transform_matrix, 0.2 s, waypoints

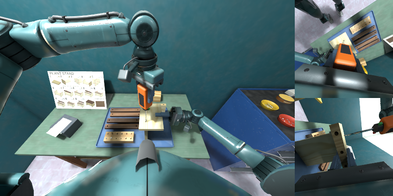R 415 -54 198, 1 100 -1, 0 1 100, 18. L 374 8 389, 1 0 -100, 70 72 0, 42. Base. Head 0 45. Camera 108 0 644, 71 0 -71, 0 -100 0
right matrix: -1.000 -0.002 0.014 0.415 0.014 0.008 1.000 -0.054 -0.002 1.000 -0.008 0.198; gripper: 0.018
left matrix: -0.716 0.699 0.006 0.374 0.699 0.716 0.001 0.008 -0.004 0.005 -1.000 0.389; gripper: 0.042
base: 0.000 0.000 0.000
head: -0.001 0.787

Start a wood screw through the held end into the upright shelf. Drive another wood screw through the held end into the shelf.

right matrix: -1.000 -0.001 0.012 0.415 0.012 0.031 0.999 -0.054 -0.001 1.000 -0.031 0.193; gripper: 0.000
left matrix: -0.713 0.702 0.000 0.375 0.702 0.713 0.005 0.007 0.004 0.004 -1.000 0.375; gripper: 0.032
